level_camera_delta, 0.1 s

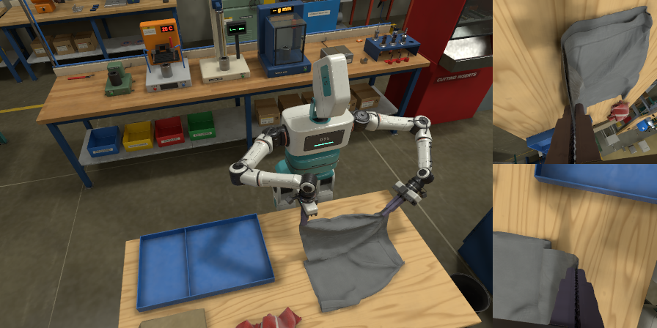R 210 1158 782, 1 100 -3, -24 3 97, 2. L 618 1238 873, -70 61 -38, 29 -24 -93, 4. Base. Camera 1386, -3 70 71, 100 4 0

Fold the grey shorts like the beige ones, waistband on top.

R497500510503500501498 L498500508498502500501 B500500500
